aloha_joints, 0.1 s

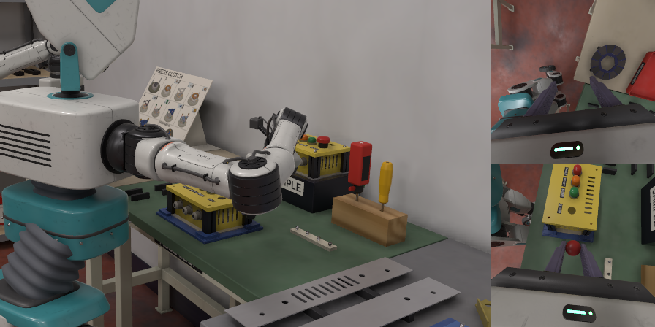R joints 88 107 -77 127 -61 78 -48, 309 -340 90, 19 45 -87, 93 -37 0, 36. L joints 109 71 -76 125 115 -112 -28, 316 299 168, 0 0 -100, 100 4 0, 84. Torso joints 287. Base. Camera -908 -1059 598, 82 50 -27, 53 -85 3
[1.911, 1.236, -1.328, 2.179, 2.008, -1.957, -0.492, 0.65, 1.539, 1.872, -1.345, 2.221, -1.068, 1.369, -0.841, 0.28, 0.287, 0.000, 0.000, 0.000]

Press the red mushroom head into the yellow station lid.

[1.911, 1.236, -1.328, 2.179, 2.008, -1.956, -0.492, 0.65, 1.563, 1.759, -1.237, 2.255, -1.043, 1.407, -0.654, 0.21, 0.287, 0.000, 0.000, 0.000]
